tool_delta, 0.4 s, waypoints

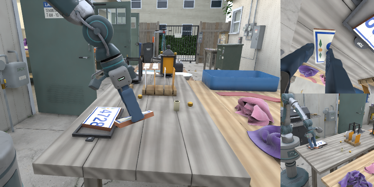R -18 217 520, 36 93 7, -26 2 96, 39. Base. Camera 310, 0 29 96, 100 0 0

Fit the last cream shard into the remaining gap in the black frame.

R602557488495512560490 B500500500
